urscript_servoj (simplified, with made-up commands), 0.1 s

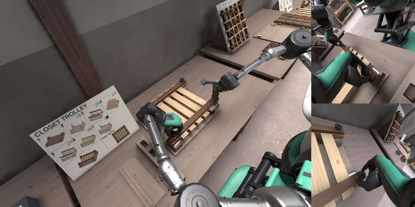R joints 133 28 -111 109 81 -99 129, 528 -107 133, 2 0 -100, 59 -80 1, 16, tips 14 25 124, 15 68 125, 7 45 63, -10 43 56, -22 42 51. L joints 119 53 -103 80 136 -89 -89, 532 231 133, -1 0 -100, 41 91 -1, 16, tips 15 -25 124, 15 -68 125, 7 -45 63, -10 -43 56, -22 -42 51. Torso joints 140. Base. Camera 277 510 758, 54 -41 -73, -69 -72 -10
right: servoj([2.3134, 0.4855, -1.9420, 1.8971, 1.4066, -1.7215, 2.2573])
right: rq_move(212)
right: set_thumb([0.014, 0.025, 0.124])
right: set_index([0.015, 0.068, 0.125])
right: set_middle([0.007, 0.045, 0.063])
right: set_ring([-0.010, 0.043, 0.056])
right: set_little([-0.022, 0.042, 0.051])
left: servoj([2.0812, 0.9261, -1.7938, 1.3928, 2.3679, -1.5542, -1.5466])
left: rq_move(212)
left: set_thumb([0.015, -0.025, 0.124])
left: set_index([0.015, -0.068, 0.125])
left: set_middle([0.007, -0.045, 0.063])
left: set_ring([-0.010, -0.043, 0.056])
left: set_little([-0.022, -0.042, 0.051])
set_torso([0.140])
set_base([0.000, 0.000, 0.0000])

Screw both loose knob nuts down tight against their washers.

right: servoj([2.3270, 0.6606, -1.9412, 2.0678, 1.2327, -1.5008, 1.8680])
right: rq_move(206)
right: set_thumb([0.014, 0.023, 0.124])
right: set_index([0.015, 0.070, 0.125])
right: set_little([-0.021, 0.042, 0.051])
left: servoj([2.1176, 1.1028, -1.7997, 1.6204, 2.2615, -1.2647, -1.1006])
left: rq_move(207)
left: set_thumb([0.015, -0.024, 0.124])
left: set_index([0.015, -0.070, 0.125])
left: set_ring([-0.010, -0.044, 0.056])
left: set_little([-0.021, -0.042, 0.051])
set_base([0.000, 0.000, -0.0001])
